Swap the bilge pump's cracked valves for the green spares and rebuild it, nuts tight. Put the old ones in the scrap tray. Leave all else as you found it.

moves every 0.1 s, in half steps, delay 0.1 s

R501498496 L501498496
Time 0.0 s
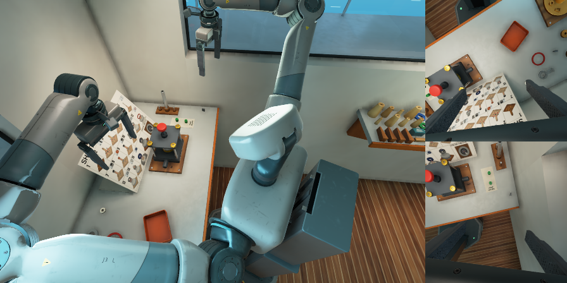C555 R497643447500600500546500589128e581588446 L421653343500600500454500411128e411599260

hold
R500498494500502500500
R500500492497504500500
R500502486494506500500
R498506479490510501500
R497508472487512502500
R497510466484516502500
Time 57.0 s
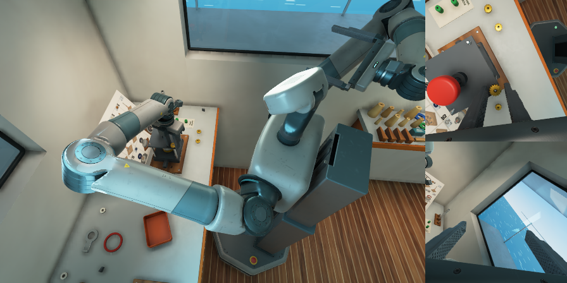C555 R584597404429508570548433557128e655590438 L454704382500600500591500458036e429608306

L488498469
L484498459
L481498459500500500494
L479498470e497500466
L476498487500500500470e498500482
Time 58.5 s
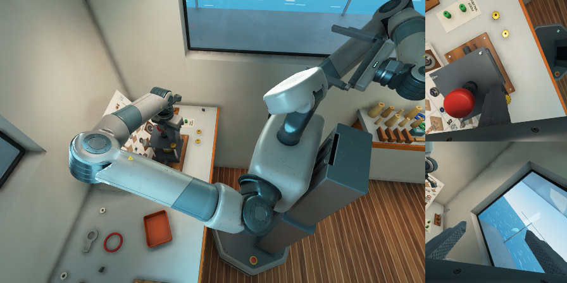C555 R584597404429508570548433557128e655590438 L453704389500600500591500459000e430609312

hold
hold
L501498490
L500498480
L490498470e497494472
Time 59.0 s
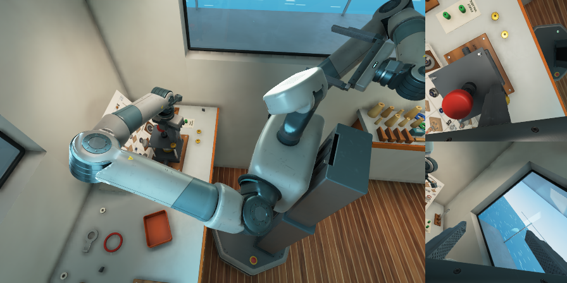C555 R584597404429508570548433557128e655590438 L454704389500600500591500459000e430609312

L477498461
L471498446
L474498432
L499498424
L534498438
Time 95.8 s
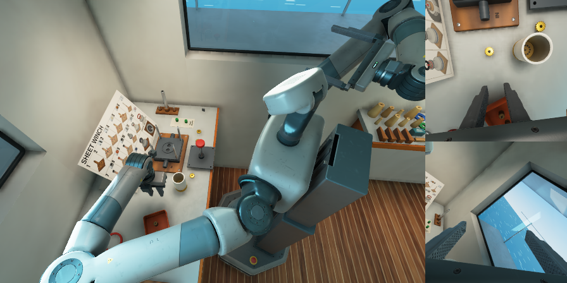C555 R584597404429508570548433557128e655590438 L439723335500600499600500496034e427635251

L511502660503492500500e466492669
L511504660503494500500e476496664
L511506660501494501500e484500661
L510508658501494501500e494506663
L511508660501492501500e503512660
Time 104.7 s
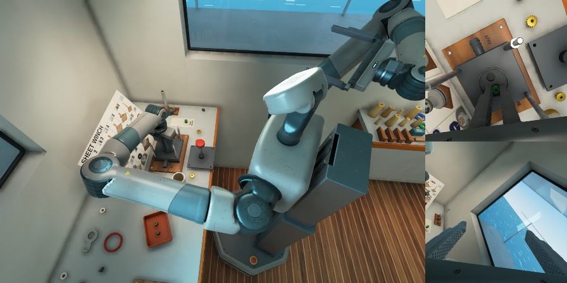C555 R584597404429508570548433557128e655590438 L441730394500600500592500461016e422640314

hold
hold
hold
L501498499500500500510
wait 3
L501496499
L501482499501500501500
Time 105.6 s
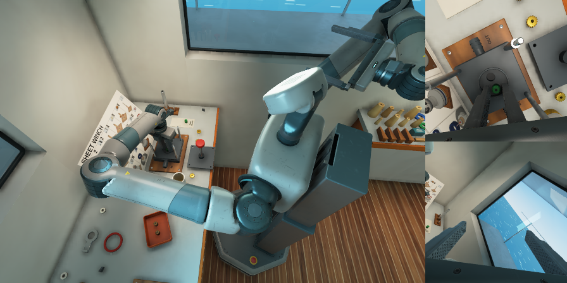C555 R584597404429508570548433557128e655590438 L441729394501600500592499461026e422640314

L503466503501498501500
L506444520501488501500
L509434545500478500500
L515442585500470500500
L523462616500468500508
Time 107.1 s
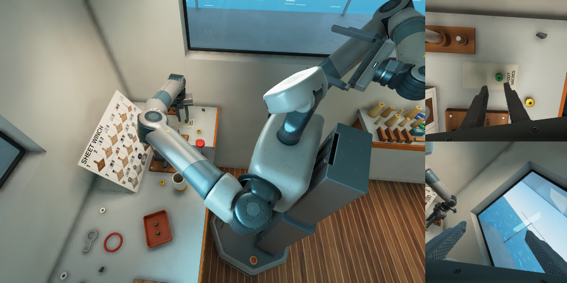C555 R584597404429508570548433557128e656589437 L459733447501600499599500512034e447646364

hold
hold
hold
hold
hold
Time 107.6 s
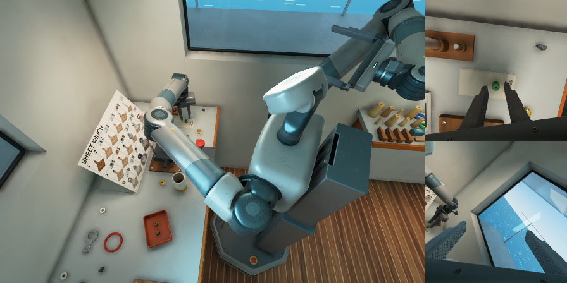C555 R584597404429508570548433557128e656589437 L460734451500600500599500516034e451649368

L500500497
L499512496
L500524494
L500530494
L500526497
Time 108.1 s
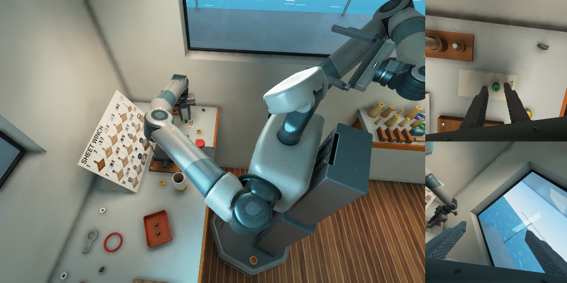C555 R584597404429508570548433557128e656589437 L460737450500600500599500516034e451650368

hold
hold
hold
L501498496501500499466
hold
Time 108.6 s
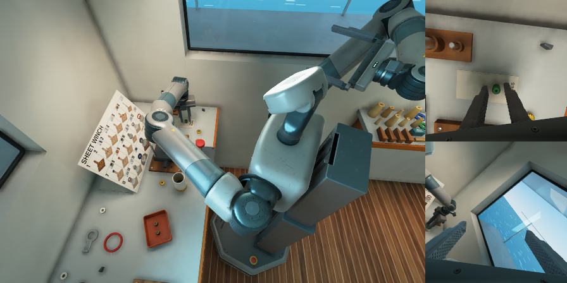C555 R584597404429508570548433557128e656589437 L460739451500600500599500516034e451652368

hold
hold
L501498499
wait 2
L501488499
L500474494
L496444482
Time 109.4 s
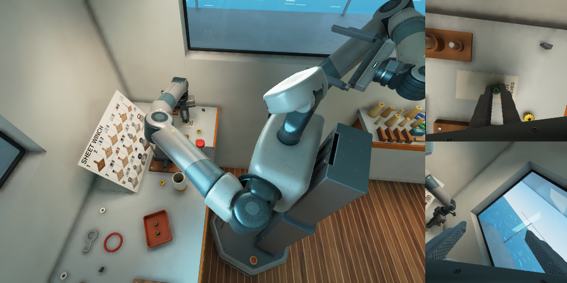C555 R584597404429508570548433557128e656589437 L460739450500600500599500516017e451652368

L487418462
L477408432500498500500
L467412405
L460424384
L455436372499498499500
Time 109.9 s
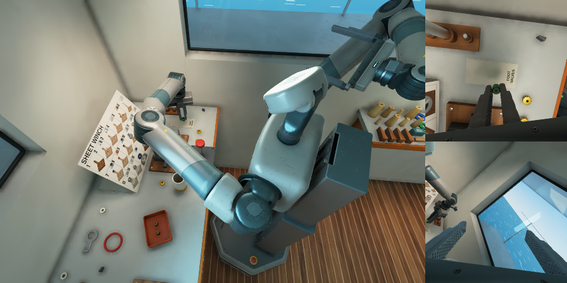C555 R584597404429508570548433557128e656589437 L457726443500600501599500517017e444642359

L452448366
L452460360
L452480360499498499500e444470375
L455500363
L461530380497496500500
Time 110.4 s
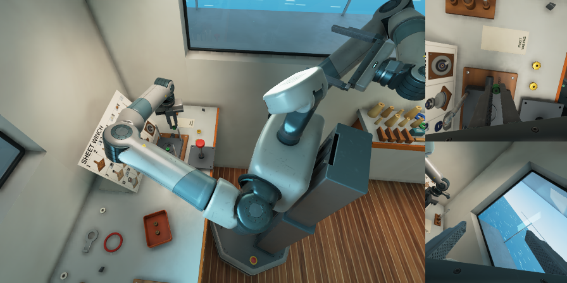C555 R584597404429508570548433557128e656590438 L448717418500600501598500518017e430633336

L471554404
L483556438
L491544466
L497524486500500500500
hold
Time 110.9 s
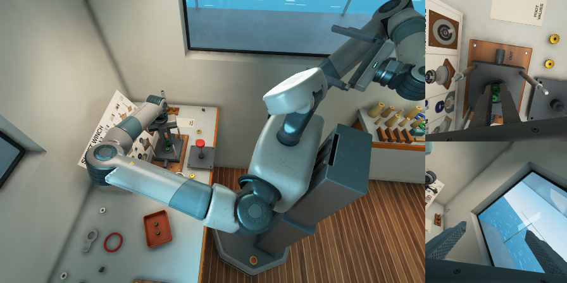C555 R584597404429508570548433557128e655590438 L442725401500600500598500519017e424635321

hold
hold
hold
L501506499500516500500
L503512500500532500500
L503516500500548500500
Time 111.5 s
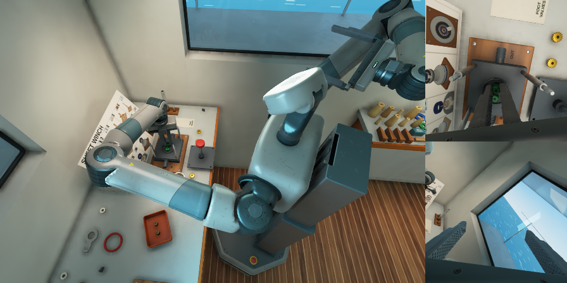C555 R584597404429508570548433557128e655590438 L442726401500600500599500516017e424637321

L501514499500552500500
L501510499501554501500
L501510499501554501500
L501510499500556500500
L501510499500554500500
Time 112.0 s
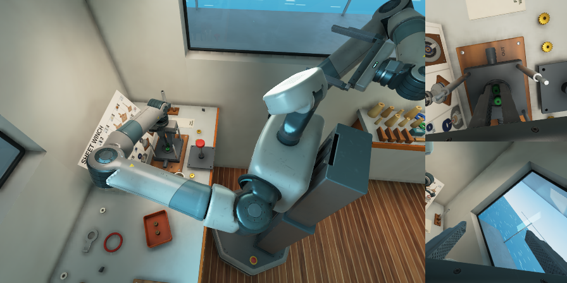C555 R584597404429508570548433557128e655590438 L442729401500600500598500482017e423639321

L500508497500540500500
hold
hold
hold
hold
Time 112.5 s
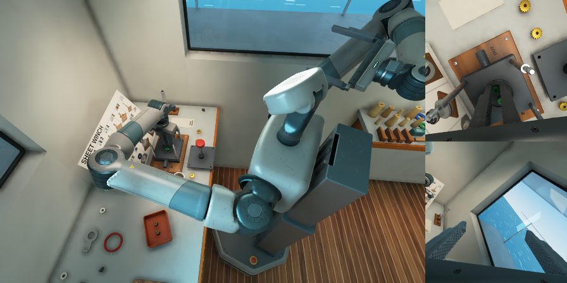C555 R584597404429508570548433557128e655590438 L442729401500600500592500461017e423640321

hold
L500498497
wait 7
L500498497500500500510
hold
hold
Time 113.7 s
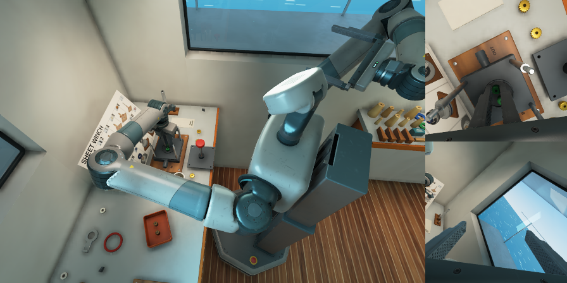C555 R584597404429508570548433557128e655590438 L442729401500600500592500461027e423640321

L501498499
L501494499
L501482499
L501464496500504500500
L496436484500518500500
L491412469500532500500
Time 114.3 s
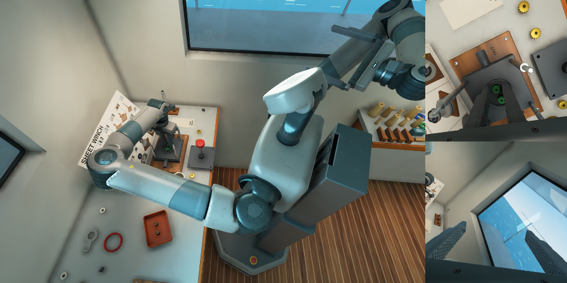C555 R584597404429508570548433557128e655590438 L442727401500600500592500460027e423638320

L485404444500544500500
L487410419500550500540
L499432398500554500540
L513454384500554500540
L532478380500554500512e492486391
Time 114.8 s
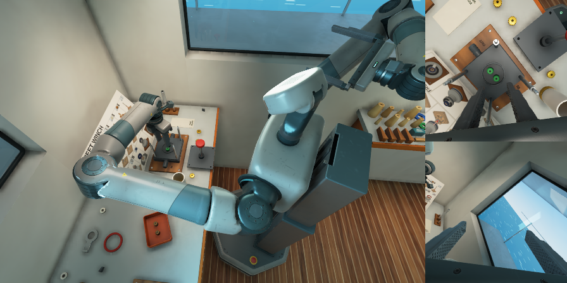C555 R584597404429508570548433557128e655590438 L440711388500600500576501435072e421630304

L547496381499554499500e494496398
L559510384499554499500e497504407
L567520386499554499500e498510414
L571524391499554499500
L573528395499554499500
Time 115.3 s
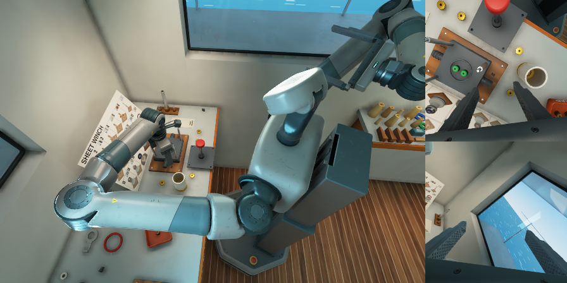C555 R584597404429508570548433557128e655590438 L449711366500600501548501412075e421631285

L567526403499554499500
L559524418500550500500
L541516445500536500500
L522508469
hold
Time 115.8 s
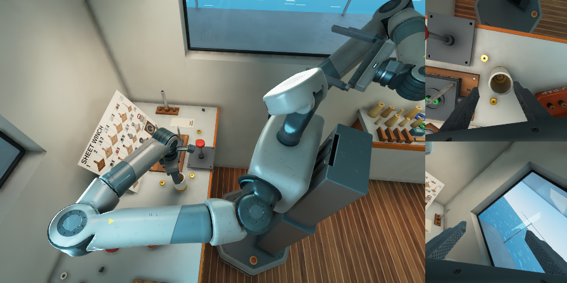C555 R584597404429508570548433557128e655590438 L460715351500600501519501402075e421634276

hold
hold
hold
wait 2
L503500500
hold
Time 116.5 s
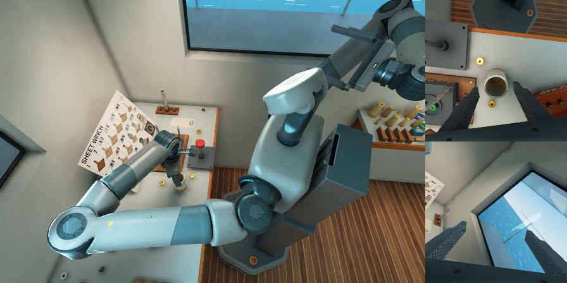C555 R584597404429508570548433557128e655590438 L461716349500600501516501401075e421635275

hold
hold
L503504500
L501530501499500501500
L500560500e493534518
L500586500e489552517
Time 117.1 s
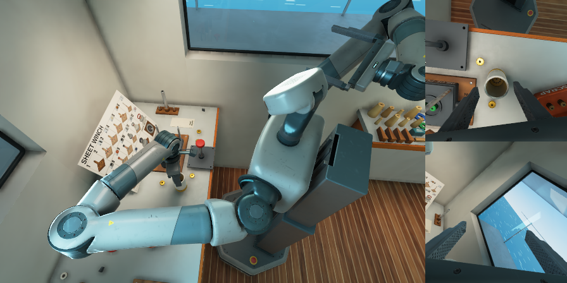C555 R584597404429508570548433557128e655590438 L461717349500600501516501401075e421635276

L501598499e489564514
L501600499500500500500e490568513
L503598497
L503576497
L501552499
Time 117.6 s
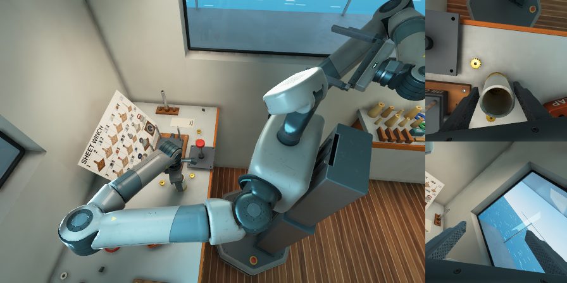C555 R584597404429508570548433557128e655590438 L461735350500600500516500401075e419647279

hold
hold
L501502499
hold
L501500499500500500460
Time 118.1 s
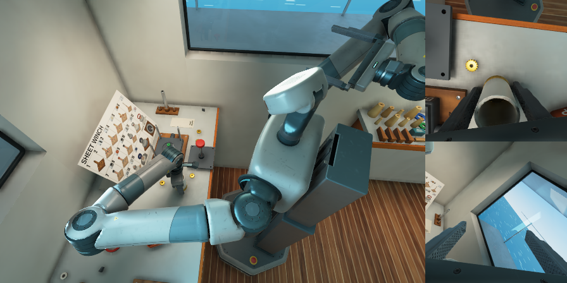C555 R584597404429508570548433557128e655590438 L461742350500600500516500401075e418652280

L501498499500500500460
L501498499500500500460
L501498499500500500490
L501498499500500500490
L501498499500500500490
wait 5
L501490499
L500476503
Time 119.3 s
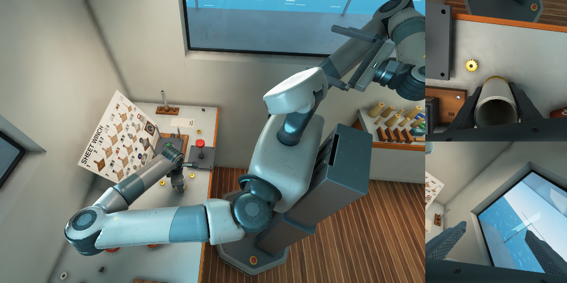C555 R584597404429508570548433557128e655590438 L461742349500600500516500401058e418652280

L493444513500492500500
L482416530500484500500
L465400555500476500500e503432525
L451400578500474500500e503430540
L438412597500472500500e503442557
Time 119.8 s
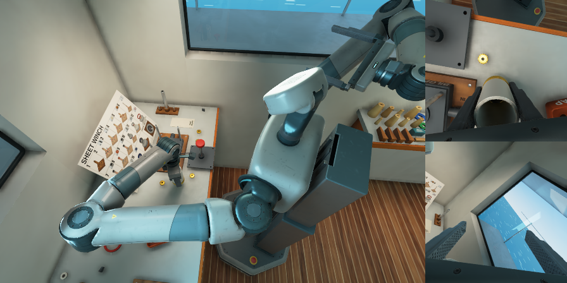C555 R584597404429508570548433557128e655590438 L457728356500600499526499403058e419642283

L434424609501472501500e505452572
L433438619501472501500e505464583
L436450625501472501500e508474598
L449474632501472501500e509492610
L464496636501472501500e512506619
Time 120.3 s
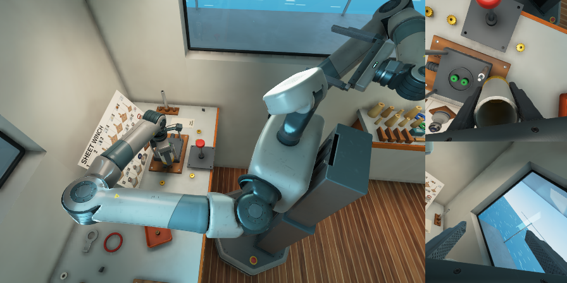C555 R584597404429508570548433557128e655590438 L445717376501600499542499409058e420636295

L481530622501472501500e514522614
L495552599501474501500
L500556562501480501500
L503542531
hold
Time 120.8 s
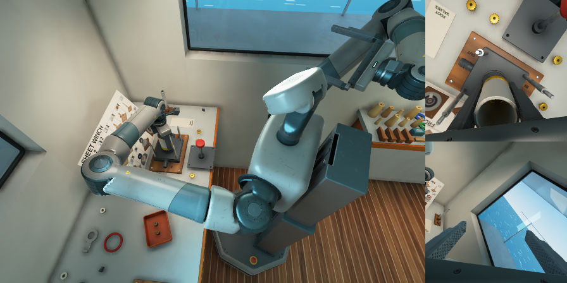C555 R584597404429508570548433557128e655590438 L442723397501600499557499418058e422639315

L501510499
hold
hold
hold
hold
hold
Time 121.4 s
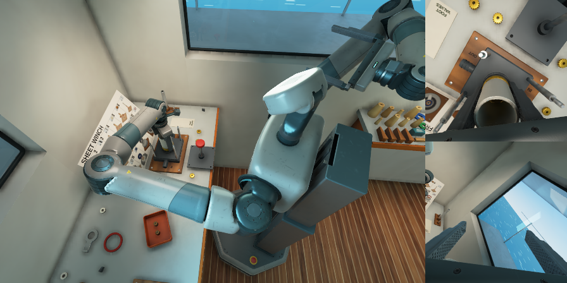C555 R584597404429508570548433557128e655590438 L442725397500600500558499418058e422641317

hold
hold
L501496496
hold
hold
L500498497
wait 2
L501508499501512501500
L503516500501524501500
L504520499500536500500
L503516497500540500500
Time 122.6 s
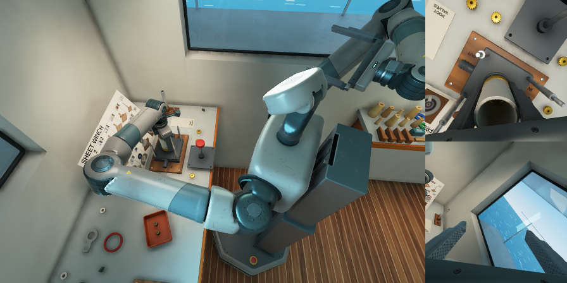C555 R584597404429508570548433557128e655590438 L442726397500600500554500416058e422642317

L501512499500542500500
L500510497500542500500
L501508499500542500500
L501504499500540500500
L501504499500530500500
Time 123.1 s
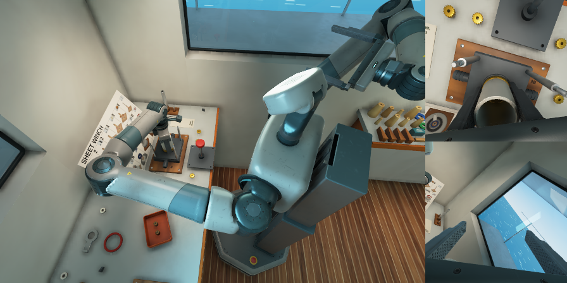C555 R584597404429508570548433557128e655590438 L442729397500600499526499404058e422645317

hold
hold
hold
hold
hold
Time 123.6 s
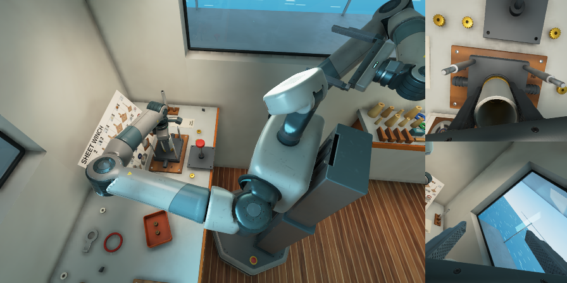C555 R584597404429508570548433557128e655590438 L442729397500600499516499401058e422645317

L501498499
hold
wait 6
L501498499500500500514
hold
hold
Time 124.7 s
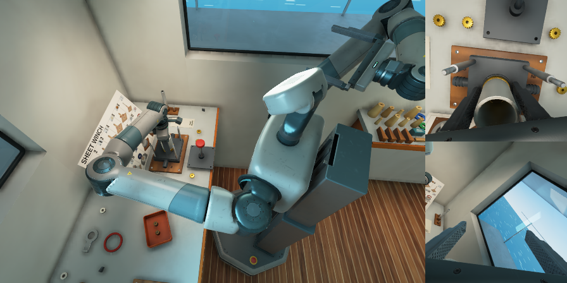C555 R584597404429508570548433557128e655590438 L442729398500600499516499401072e422645317

hold
L500494497
L500480497
L500458497
L500426497
L500398497
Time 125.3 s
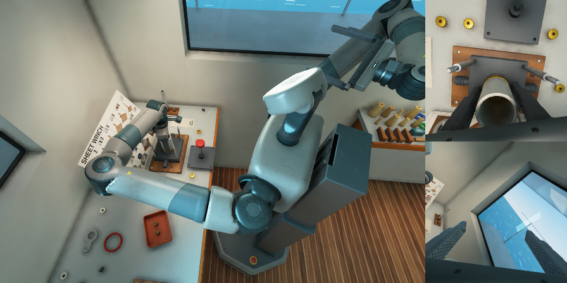C555 R584597404429508570548433557128e655590438 L442726398500600499516499401072e422644317

L503380497
L506374497500502500500
L521384493501506499500
L541400487501512499500e513438493
L572424478500516500500
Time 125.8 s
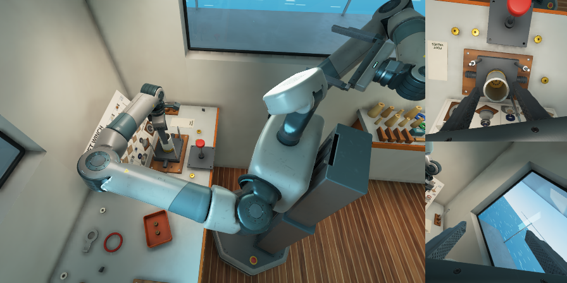C555 R584597404429508570548433557128e655590438 L443704397500600500515500401072e423632315

L600446472500520500490
L621474468500520500500
L633496465500520500500
L636514465500520500500e513488532
L634524467499520499500e514490542
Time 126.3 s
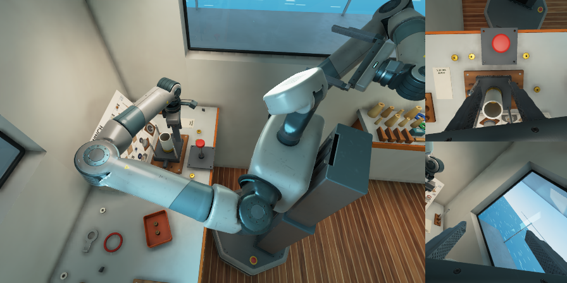C555 R584597404429508570548433557128e655590438 L466697392499600500501500400062e426624317

L623524469499520499500
L607522474499518499500
L573514480
hold
hold
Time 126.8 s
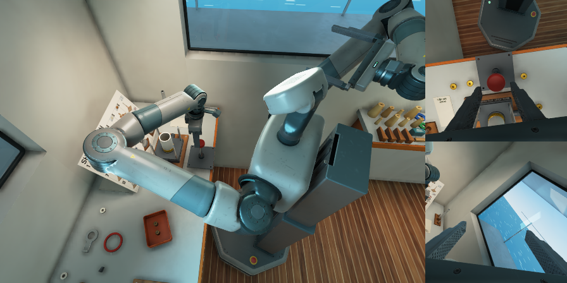C555 R584597404429508570548433557128e655590438 L484701388499600500491500400062e429622324

hold
hold
L501498499
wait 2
L501520499
L500550500
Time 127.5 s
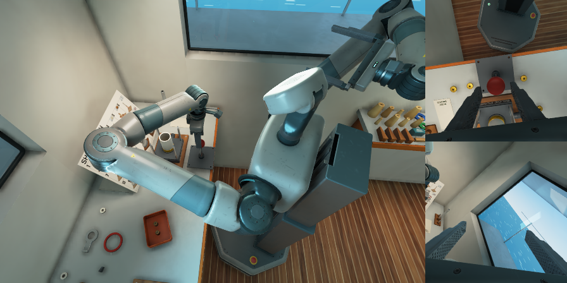C555 R584597404429508570548433557128e655590438 L485701387500600499490499400062e429623325

L501566499501500499500
L500556500
L501534499
hold
hold
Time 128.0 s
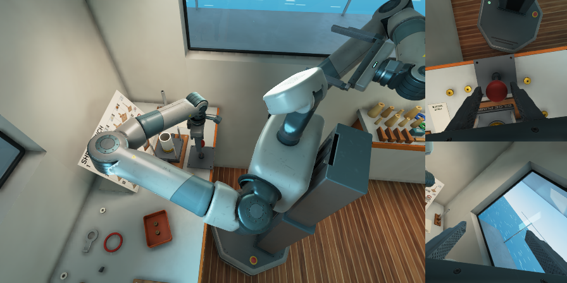C555 R584597404429508570548433557128e655590438 L485710388501600500490500400062e427629327

hold
L500500497500500500460
L500500497500500500460
L500500497500500500460
L500498497501500501490
